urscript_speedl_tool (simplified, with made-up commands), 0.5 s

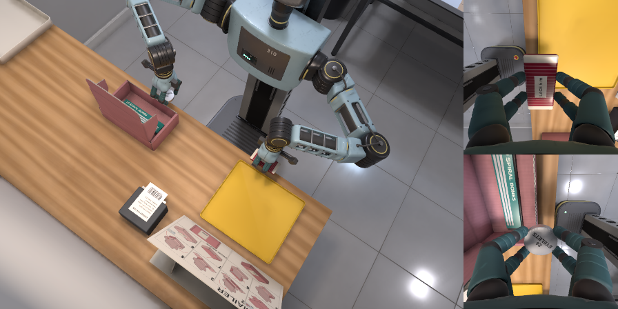R -129 1072 673, 0 100 0, 57 0 82, 35, tips 19 -26 130, 19 26 131, -19 26 131, -19 -26 131. L 225 1073 430, 0 100 0, -57 0 -82, 42, tips 19 29 130, 19 -29 131, -19 -29 131, -19 29 131. Base. Camera 1215, 9 92 38, 99 -10 0

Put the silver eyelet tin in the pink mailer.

right: speedl(in_tool([0.002, 0.000, 0.001, 0.00, -0.01, 0.00]), a=5)
right: rq_move(209)
right: set_thumb([0.000, 0.000, 0.000])
right: set_index([0.000, 0.000, 0.000])
right: set_middle([0.000, 0.000, 0.000])
right: set_ring([0.000, 0.000, 0.000])
left: speedl(in_tool([-0.002, 0.000, 0.000, 0.00, 0.00, 0.00]), a=5)
left: rq_move(193)
left: set_thumb([0.000, 0.000, 0.000])
left: set_index([0.000, 0.000, 0.000])
left: set_middle([0.000, 0.000, 0.000])
left: set_ring([0.000, 0.000, 0.000])
set_base([0.001, -0.296, 0.000])
